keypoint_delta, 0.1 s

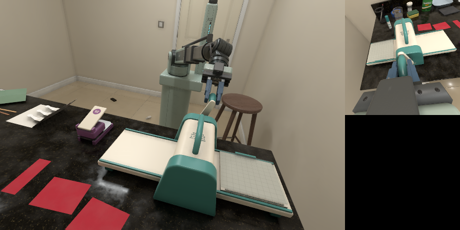R 154 220 499, -18 57 -80, -98 0 22, 26. Camera 387, 6 51 86, 99 -11 0

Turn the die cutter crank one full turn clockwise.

R483497502475500506525499495
